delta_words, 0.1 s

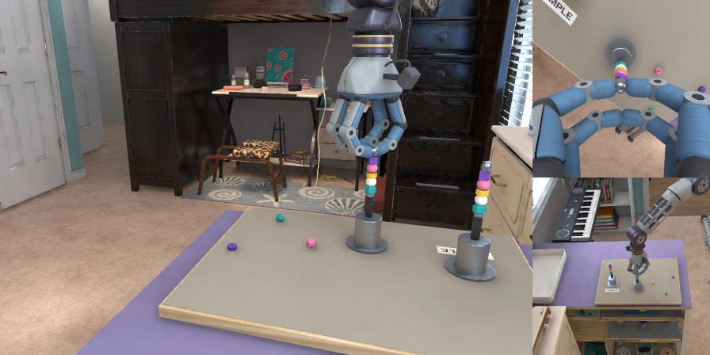R 155 167 649, 0 100 -1, -88 0 -47, 7, tips 18 -11 130, 18 12 130, -18 6 130, -18 -6 129. Base. Camera 334, 0 30 95, 100 0 0

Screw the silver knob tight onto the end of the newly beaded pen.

R right 1 down 1 cw 1 close 1t500499500i500500500 B500500500
